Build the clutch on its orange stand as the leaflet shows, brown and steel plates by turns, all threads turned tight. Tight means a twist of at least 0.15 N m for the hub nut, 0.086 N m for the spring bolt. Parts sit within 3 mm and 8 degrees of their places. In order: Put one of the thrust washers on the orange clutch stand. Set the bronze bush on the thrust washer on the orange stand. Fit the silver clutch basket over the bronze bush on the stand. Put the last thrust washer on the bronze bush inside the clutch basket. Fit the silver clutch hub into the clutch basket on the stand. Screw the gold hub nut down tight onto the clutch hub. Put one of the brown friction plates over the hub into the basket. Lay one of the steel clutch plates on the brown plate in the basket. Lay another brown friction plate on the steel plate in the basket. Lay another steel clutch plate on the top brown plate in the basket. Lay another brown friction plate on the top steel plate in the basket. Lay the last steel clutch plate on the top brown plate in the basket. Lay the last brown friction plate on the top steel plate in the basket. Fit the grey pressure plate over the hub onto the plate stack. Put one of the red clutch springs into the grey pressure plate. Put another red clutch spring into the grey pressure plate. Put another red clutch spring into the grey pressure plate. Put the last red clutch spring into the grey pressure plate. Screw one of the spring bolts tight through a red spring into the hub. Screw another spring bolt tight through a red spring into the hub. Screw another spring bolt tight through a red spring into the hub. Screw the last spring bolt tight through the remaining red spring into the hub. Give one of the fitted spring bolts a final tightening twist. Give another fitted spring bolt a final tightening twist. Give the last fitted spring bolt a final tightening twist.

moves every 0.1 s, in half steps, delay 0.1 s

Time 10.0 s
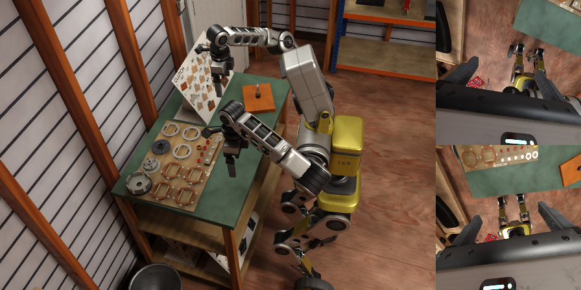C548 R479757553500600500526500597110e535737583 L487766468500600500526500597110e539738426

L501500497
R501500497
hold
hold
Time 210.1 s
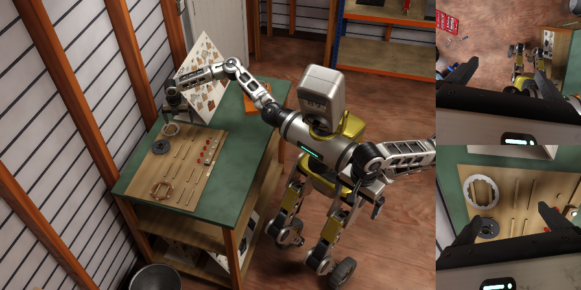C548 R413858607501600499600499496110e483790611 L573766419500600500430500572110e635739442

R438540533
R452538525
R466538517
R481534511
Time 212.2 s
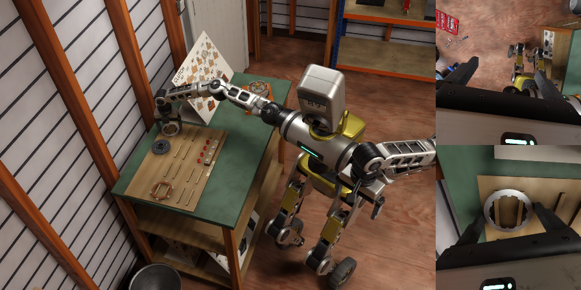C548 R401876613500600500600500493095e470803600 L573766419500600500430500572110e635739442

R499500498500500500497
hold
R500498500500500500497
hold
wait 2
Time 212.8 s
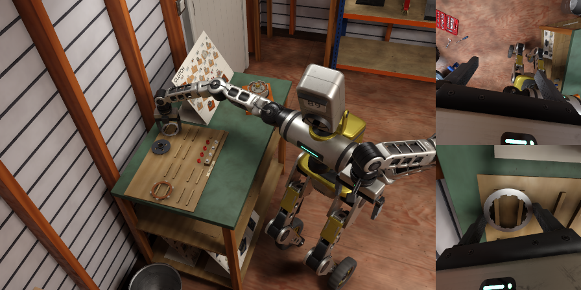C548 R401876613500600500600500493091e470803600 L573766419500600500430500572110e635739442

R502488499
R504466500500502500500
R518446494
R541434488500504500500
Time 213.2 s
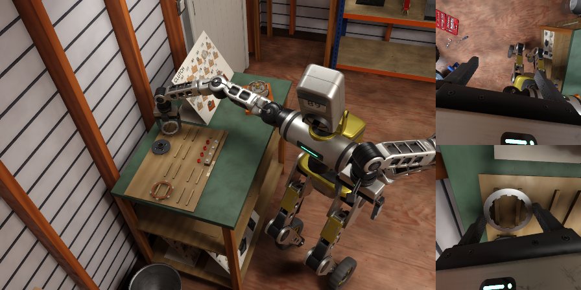C548 R403869612500600500600500492091e473799603 L573766419500600500430500572110e635739442

R567436480500506500500
R587448475499506498500e581436552
R598458473499506498500e588438544
R603464475497506499500e590444536
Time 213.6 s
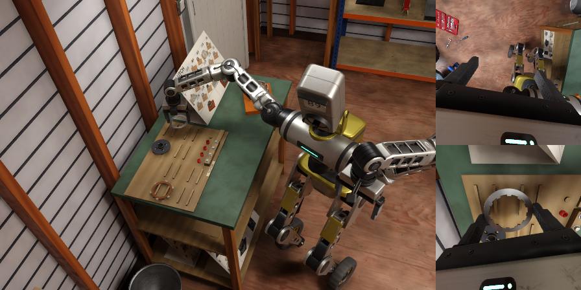C548 R420857608500600501599500488091e490784614 L573766419500600500430500572110e635739442

R605466478499506498500e591446526
R606466483499506498500
R606468487499506498500
R605468490497506499500
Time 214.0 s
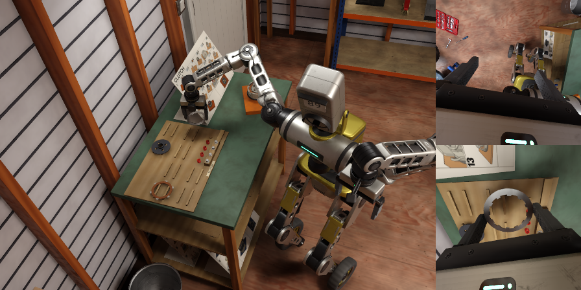C548 R443850604500600501599500484091e511773619 L573766419500600500430500572110e635739442

R600470493499506498500
R591474498499504498500
R572480497499504498500e580518507
R549486497e564586527
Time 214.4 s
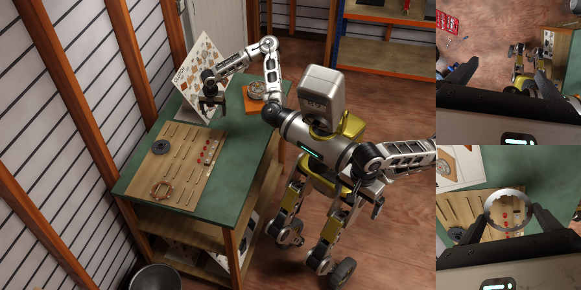C548 R463844603500600500598500480091e531770619 L573766419500600500430500572110e635739442

R534492499e543636535
R530492499e527656526
R528492500499502498500e508654509
R525494499e489638497
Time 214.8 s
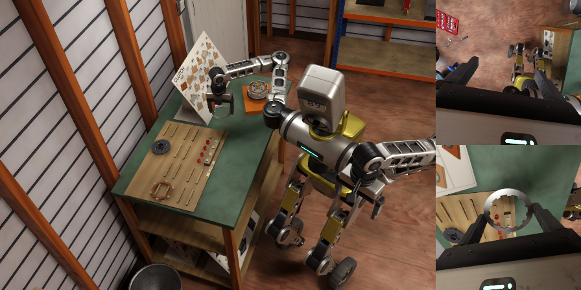C548 R470842603500600500598500479091e538801624 L573766419500600500430500572110e635739442

R516496500e487588494
Re491534496
hold
hold
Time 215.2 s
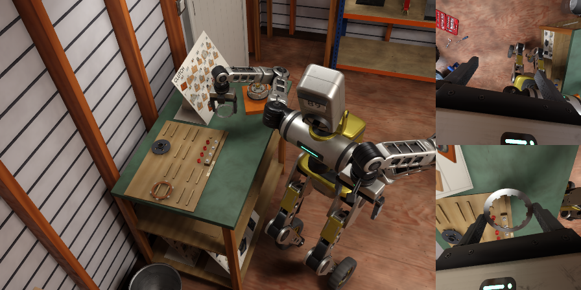C548 R472841603500600500598500479091e536813623 L573766419500600500430500572110e635739442

hold
B500500494
B500500481
R501500502 B500500466
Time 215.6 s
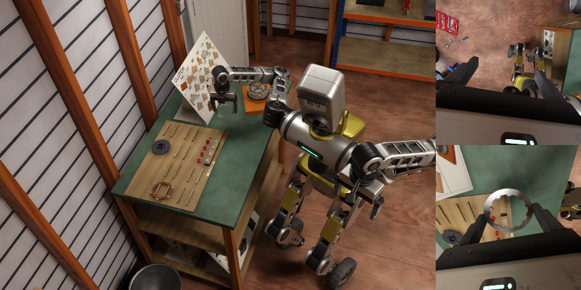C548 R475841606500600500597500476091e539813624 L570766419500600500432500573110e634739440

L498500501 B500500453
R501500502e497506499 B500500442
Re497510499 L498500501 B500500435
B500500431
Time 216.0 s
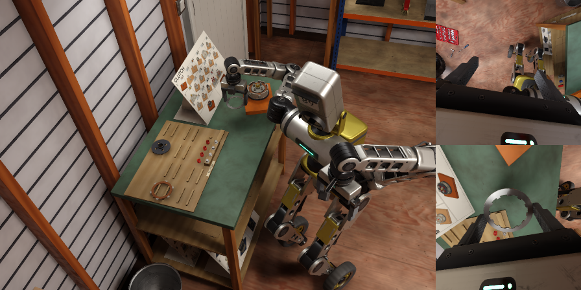C548 R491841622500600500592500460091e557814629 L553766421500600500446500584110e619739431

B500500430
B500500433
B500500440
B500500451
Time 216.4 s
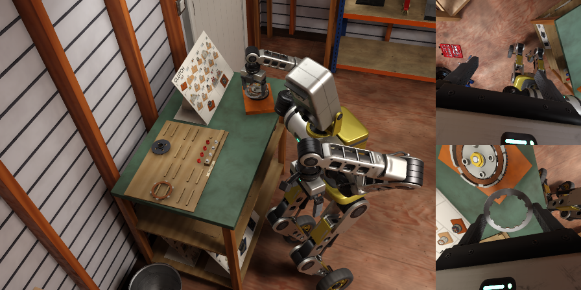C548 R513841636500600500582500442091e579814630 L533766427500600500464500593110e600739424

B500500463
B500500477
R499500498 L501500497
Re503488501
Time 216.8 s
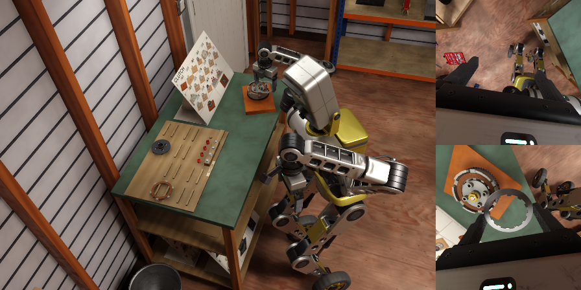C548 R523841641500600500577500436091e588814629 L526766431500600500471500596110e592739422

L502500499
hold
R498500501
hold
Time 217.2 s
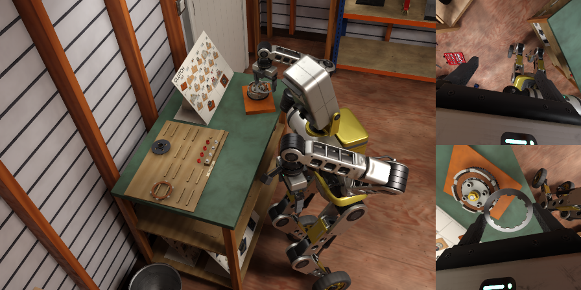C548 R522841641500600500577500436091e588813629 L527766430500600500471500596110e593739422

hold
R499500503
R491500521e497480506
R481500543e486460515
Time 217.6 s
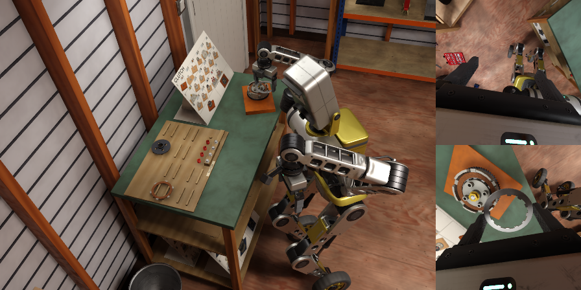C548 R521841642500600500577500436091e588811630 L527766430500600500471500596110e593739422

R474500559e482448520
R471504565e475444521
R473516557e478456518
R480528542e482480513
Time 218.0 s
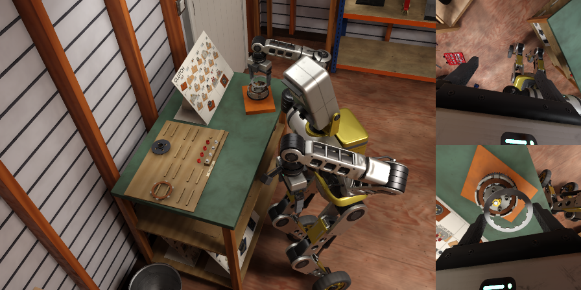C548 R515843655501600499577499436091e583800634 L527766430500600500471500596110e593739422

R489530525
R497526511
R499516503
hold
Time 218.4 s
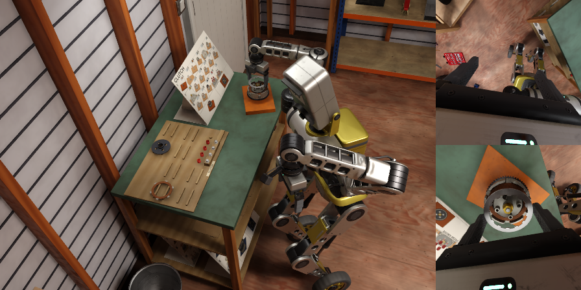C548 R514848659500600500577499436091e581800635 L527766430500600500471500596110e593739422

hold
hold
R499516498
R499532498
R500532500
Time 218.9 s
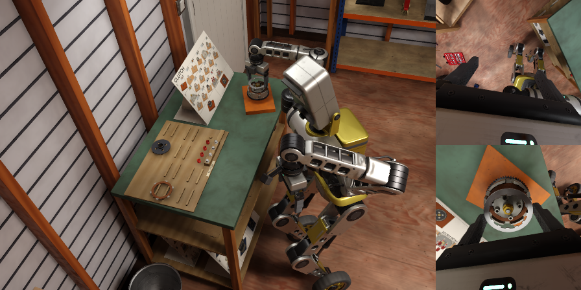C548 R513851658500600500577500436091e581801635 L527766430500600500471500596110e593739422

R500524500
R500514500
hold
hold
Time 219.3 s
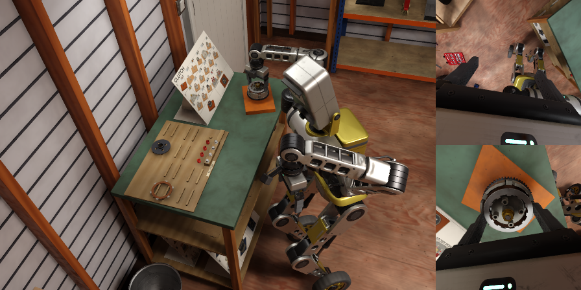C548 R513856659500600500577500436091e581802635 L527766430500600500471500596110e593739422

hold
R500498500500500500519
hold
hold
hold
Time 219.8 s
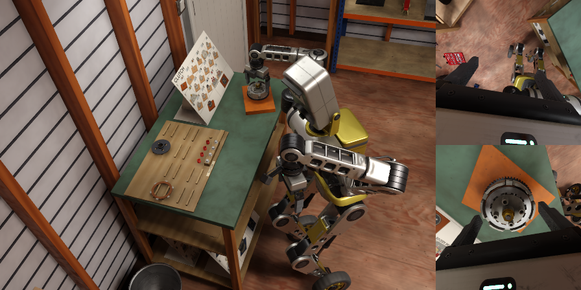C548 R513855659500600500577500436110e581802635 L527766430500600500471500596110e593739422

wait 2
R500472500
R496442498
R475436480500496500500e482490513
R448446463500490500500
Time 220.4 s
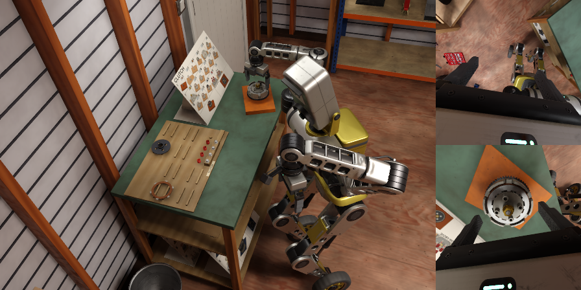C548 R513847658500600500577500437110e579799636 L527766430500600500471500596110e593739422

R427468450500488500500
R417488442500488500500
R413498437500488500500
R414502439500488500500e416504523
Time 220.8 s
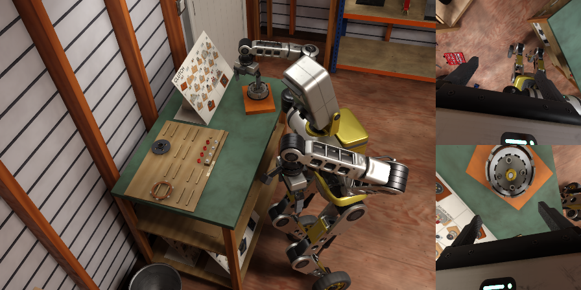C548 R496841646500600500583500444110e565797641 L527766430500600500471500596110e593739422

R415502438500488500500
R415500438500488500500
R414500439500490500500
R414502439498490501500
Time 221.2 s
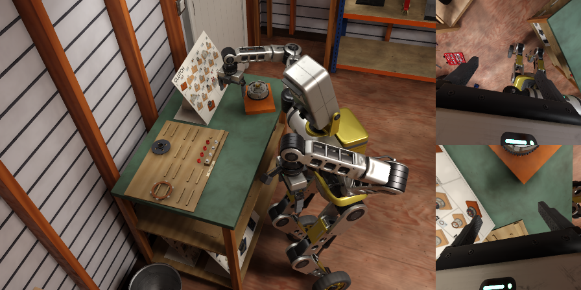C548 R478841632501600500588499452110e545797644 L527766430500600500471500596110e593739422

R414502439498488501500
R414502439501488502500
R414500436501488502500
R414500436500488500500
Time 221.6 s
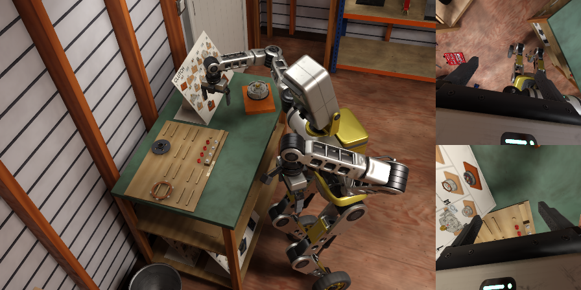C548 R459842618500600500591500459110e523798640 L527766430500600500471500596110e593739422

R414502439500488500500
R414502439501488502500
R414500439499488503500e414500451
R415500438498488501500e418496443
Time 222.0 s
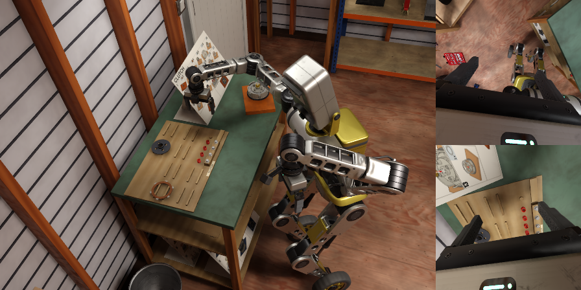C548 R440842604501600500595499468110e502800630 L527766430500600500471500596110e593739422

R416500440501488502500e419498436
R417502442501488502500e424500429
R425500446501490502500e436496426
R434500455501492502500e444494428
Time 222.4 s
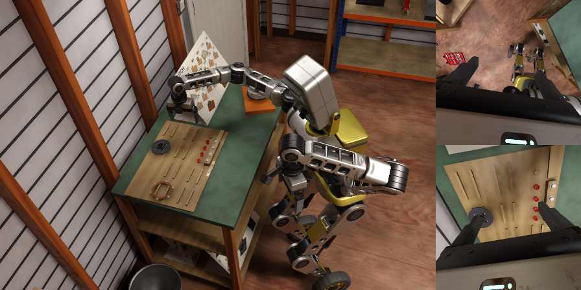C548 R422842590501600500597499477110e486799614 L527766430500600500471500596110e593739422

R446504462501492502500e456494436
R457506470498494501500e469494446
R470510480
R481514488
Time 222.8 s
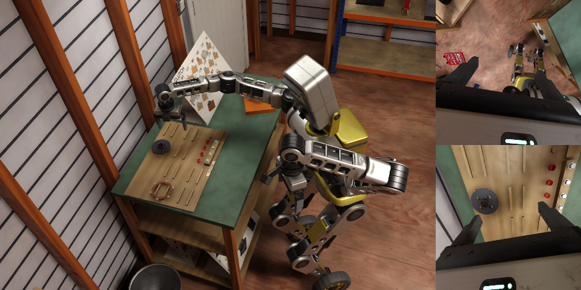C548 R411843582501600500598499481110e478798601 L527766430500600500471500596110e593739422

R490510494501500502500
hold
hold
hold
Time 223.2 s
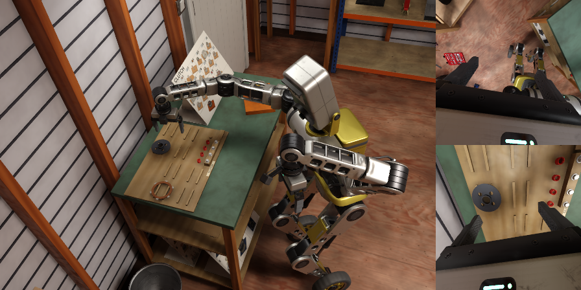C548 R409844581500600500598500481110e478799600 L527766430500600500471500596110e593739422

B500500504
B500500516
B500500533
R500498496 B500500549
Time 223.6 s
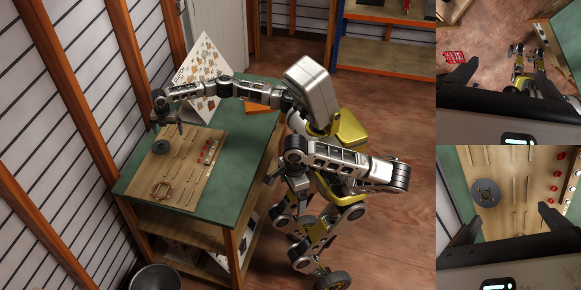C548 R406845573500600500599500486110e474799595 L531766428500600500466500594110e598739423

L503500498 B500500559
R501500497500498500500 B500500564
B500500563
R500500500 B500500558
